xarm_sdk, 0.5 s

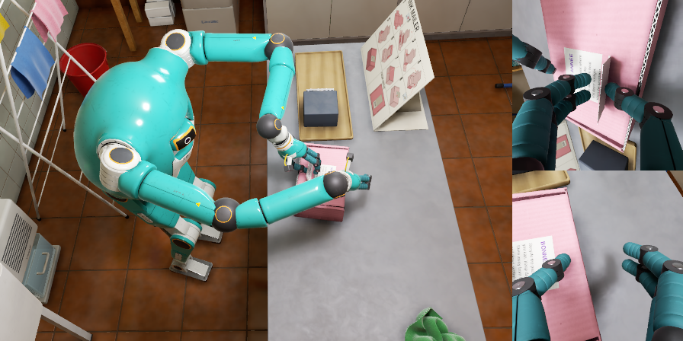R 692 2 112, 17 62 -76, 99 -11 14, 63, tips 0 -42 146, 12 38 147, -12 38 147. L 560 10 104, 53 5 -85, -84 -7 -53, 16, tips 0 17 145, 12 -16 146, -12 -16 147. Base. Camera 706 -810 1386, -21 51 -84, 96 27 -7
right.set_servo_cartesian([692.4, 1.8, 111.9, 169.8, -39.3, 90.4])
right.set_gripper_position(425)
right.move_thumb(0.0, -42.0, 146.3)
right.move_index(11.5, 38.1, 146.6)
right.move_middle(-11.5, 38.1, 147.0)
left.set_servo_cartesian([559.9, 9.5, 104.4, -147.9, 0.4, -85.1])
left.set_gripper_position(108)
left.move_thumb(0.0, 17.5, 145.4)
left.move_index(11.5, -15.7, 146.1)
left.move_middle(-11.5, -15.6, 146.6)
base.move(0.0, 0.0, 0.0)

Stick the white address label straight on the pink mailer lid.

right.set_servo_cartesian([635.8, -44.6, 106.6, 165.3, -38.0, 107.6])
right.set_gripper_position(406)
right.move_thumb(0.0, -39.0, 146.0)
right.move_index(11.5, 38.3, 146.6)
right.move_middle(-11.5, 38.6, 146.9)
left.set_servo_cartesian([559.1, 8.7, 104.2, -147.9, 0.4, -85.1])
left.set_gripper_position(105)
left.move_thumb(0.0, 17.2, 145.3)
left.move_index(11.5, -15.9, 145.6)
left.move_middle(-11.5, -15.1, 146.5)
base.move(-0.1, -0.3, 0.0)
